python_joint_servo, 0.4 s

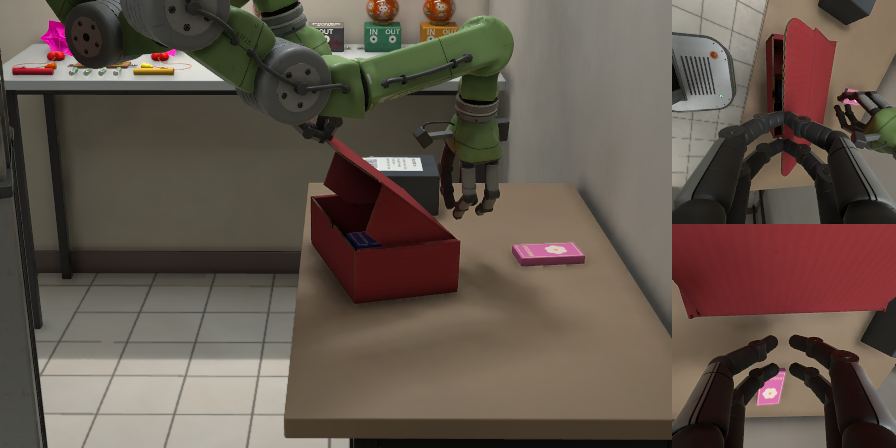R joints -14 21 19 59 153 115 65, 577 -27 100, 3 21 -98, -3 98 21, 11, tips 18 -14 147, 18 14 146, -18 13 146, -18 -14 146. L joints -47 -40 70 91 114 138 -11, 356 -12 229, 30 0 -95, 95 0 30, 0, tips 18 5 146, 18 -5 146, -18 -5 146, -18 5 146. Torso joints 794. Base. Camera -12 -1379 625, 26 90 -36, 96 -28 0
right.servo_j([-0.236, 0.359, 0.332, 1.032, 2.676, 2.006, 1.133])
right.gripper.move(0.011)
right.move_thumb(0.018, -0.014, 0.147)
right.move_index(0.018, 0.014, 0.146)
right.move_middle(-0.018, 0.013, 0.146)
right.move_ring(-0.018, -0.014, 0.146)
left.servo_j([-0.813, -0.698, 1.220, 1.588, 1.996, 2.404, -0.197])
left.gripper.move(0.000)
left.move_thumb(0.018, 0.005, 0.146)
left.move_index(0.018, -0.005, 0.146)
left.move_middle(-0.018, -0.005, 0.146)
left.move_ring(-0.018, 0.005, 0.146)
torso.move(0.794)
base.move(0.000, 0.000, 0.000)

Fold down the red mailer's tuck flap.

right.servo_j([-0.265, 0.345, 0.298, 1.023, 2.714, 1.956, 1.174])
right.move_ring(-0.018, -0.013, 0.146)
left.servo_j([-0.810, -0.695, 1.214, 1.587, 2.000, 2.398, -0.196])
left.move_thumb(0.018, 0.001, 0.144)
left.move_index(0.018, 0.000, 0.144)
left.move_middle(-0.018, 0.003, 0.142)
left.move_ring(-0.018, -0.005, 0.142)
